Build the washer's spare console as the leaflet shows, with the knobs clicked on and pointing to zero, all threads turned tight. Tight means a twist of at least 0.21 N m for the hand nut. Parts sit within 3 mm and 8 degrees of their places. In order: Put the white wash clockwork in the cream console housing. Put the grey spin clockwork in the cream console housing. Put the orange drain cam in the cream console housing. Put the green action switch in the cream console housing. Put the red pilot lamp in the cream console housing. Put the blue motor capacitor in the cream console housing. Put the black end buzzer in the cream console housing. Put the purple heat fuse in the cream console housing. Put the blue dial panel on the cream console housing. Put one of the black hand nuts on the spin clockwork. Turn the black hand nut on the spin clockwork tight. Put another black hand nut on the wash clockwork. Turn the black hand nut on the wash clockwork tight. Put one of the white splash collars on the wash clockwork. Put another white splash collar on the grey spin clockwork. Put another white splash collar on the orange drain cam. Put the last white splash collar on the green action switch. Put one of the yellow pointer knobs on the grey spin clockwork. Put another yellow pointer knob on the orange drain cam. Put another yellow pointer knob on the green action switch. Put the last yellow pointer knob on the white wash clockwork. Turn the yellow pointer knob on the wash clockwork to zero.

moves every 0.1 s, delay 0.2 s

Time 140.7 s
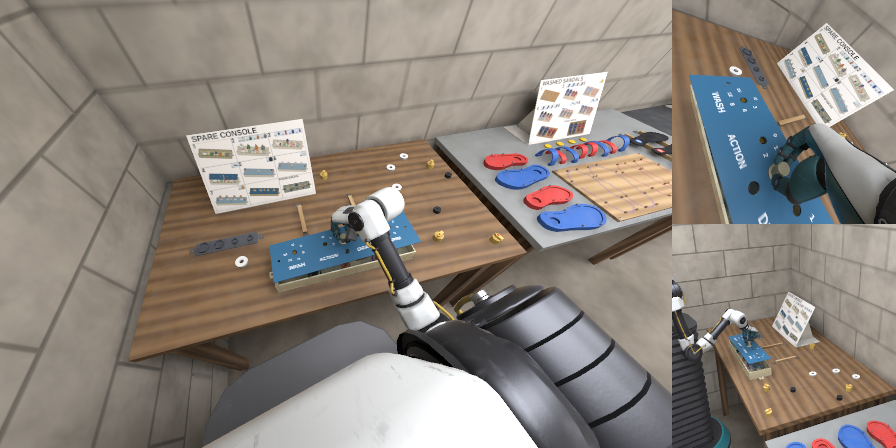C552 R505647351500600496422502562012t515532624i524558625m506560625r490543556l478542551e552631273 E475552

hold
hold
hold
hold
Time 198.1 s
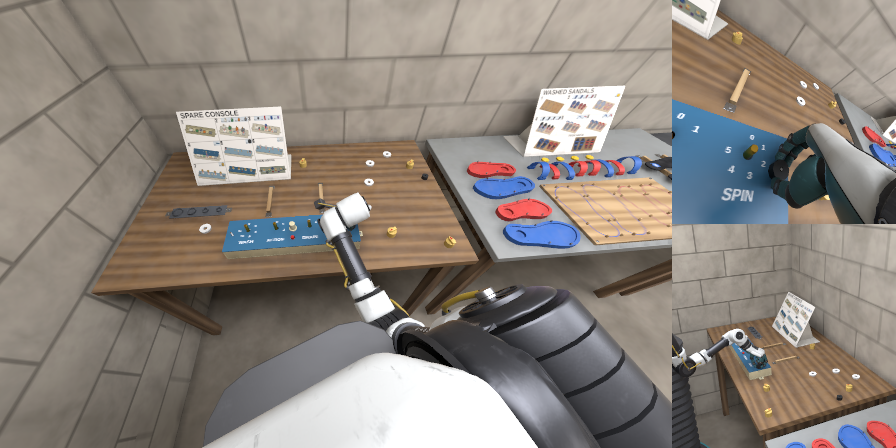C552 R514659374500600500524500597021t514527624i524563625m506563625r490540560l479540554e529631276 E475552

R500500499500513499500t506529489r499501499l500501499
R500500499500513500500
R500500499500513500500
R500500498500513500500t508529489r500501499l500501499
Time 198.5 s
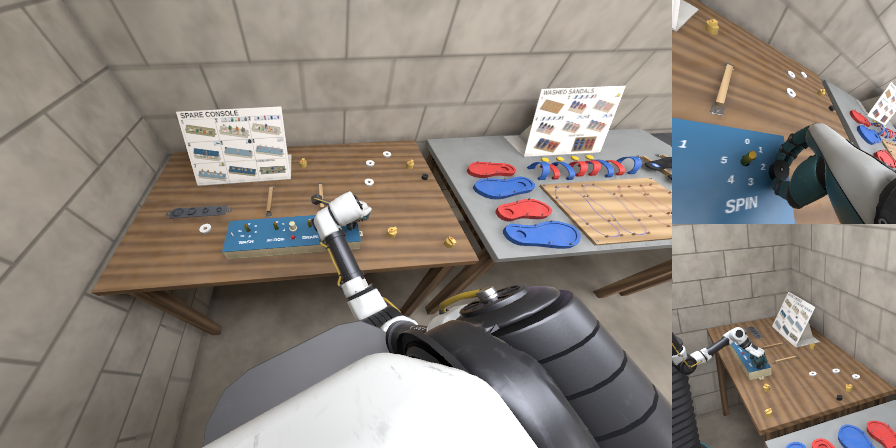C552 R514659374500600500542500591021t512527624i524563625m507563625r490541557l479541552e525631277 E475552

R500500499500513500500
R500500499499512500500
R500500499499510499500
R499500499500507499500
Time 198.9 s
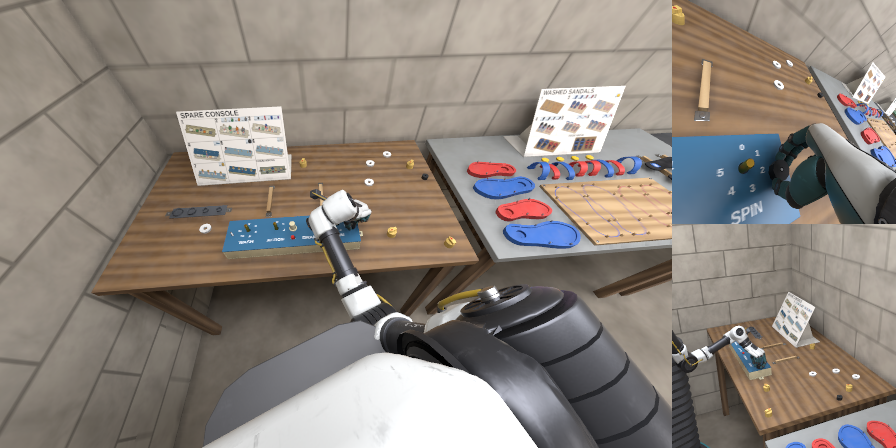C552 R514659374499600500558500581021t512527624i524563625m507563625r490542556l478542551e522629278 E475552

R499499498500505500500
R500500498500505500500t510530489m499485493
R500500499500505500500
R500499499500505500500
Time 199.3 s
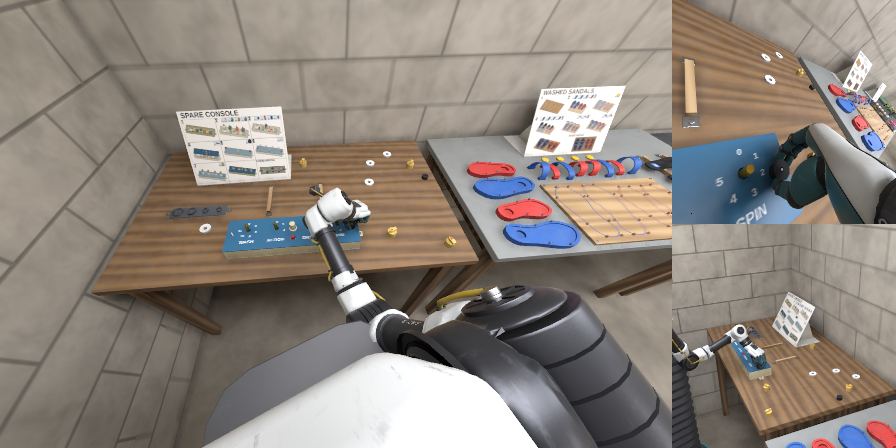C552 R514659374500600500567500575021t512528624i524563625m507564625r490542556l478542551e520629280 E475552

R500500499500504500500
R500500499500504500500
R499499499500505500500
R499500499499505500500
